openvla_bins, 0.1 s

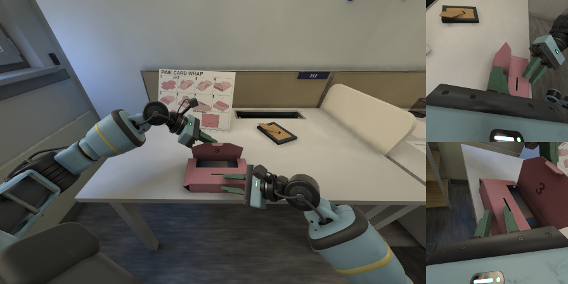R 43 131 459, -81 7 59, 20 -90 39, 27. L 2 3 504, 81 43 39, 3 64 -77, 0. Base. Camera 1179, 0 -79 -61

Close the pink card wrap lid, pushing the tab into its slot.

128 128 128 128 128 128 61 128 137 125 128 128 128 0 128 128 128
